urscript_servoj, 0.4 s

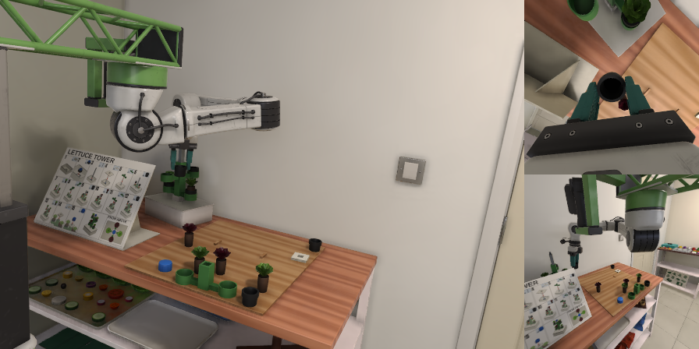R joints 38 98 -89 112 -87 80 29, 734 151 259, 12 12 -99, 71 -71 0, 44. Torso joints 499. Base. Camera -458 -707 570, 89 40 -21, 43 -90 10
servoj([0.6698, 1.7044, -1.5502, 1.9594, -1.5226, 1.3900, 0.5115])
rq_move(135)
set_torso([0.499])
set_base([0.000, 0.000, 0.0000])

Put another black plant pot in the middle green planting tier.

servoj([0.4108, 1.7167, -1.5642, 1.6470, -1.5036, 1.4087, 0.4560])
rq_move(141)
set_base([0.000, 0.000, -0.0001])
